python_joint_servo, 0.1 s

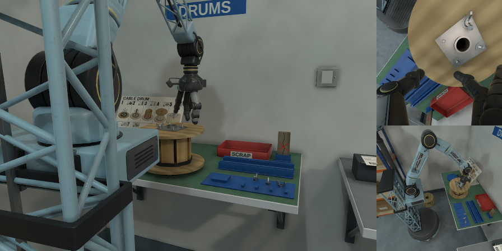R joints -6 28 -12 109 8 44 -47, 673 -43 1043, -1 0 -100, 81 59 -1, 68, tips 0 -46 176, 30 124 157, 0 45 178, -30 125 157. Torso joints 565. Base. Camera -392 -371 1231, 93 30 -20, 30 -95 -1
arm.servo_j([-0.103, 0.495, -0.214, 1.902, 0.138, 0.771, -0.813])
arm.gripper.move(0.068)
arm.move_thumb(0.000, -0.046, 0.176)
arm.move_index(0.030, 0.124, 0.157)
arm.move_middle(0.000, 0.045, 0.178)
arm.move_ring(-0.030, 0.125, 0.157)
torso.move(0.565)
base.move(0.000, 0.000, 0.000)

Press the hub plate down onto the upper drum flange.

arm.servo_j([-0.139, 0.509, -0.200, 1.864, 0.121, 0.804, -0.793])
arm.gripper.move(0.089)
arm.move_thumb(0.000, -0.058, 0.176)
arm.move_middle(0.000, 0.056, 0.178)
arm.move_ring(-0.030, 0.124, 0.158)
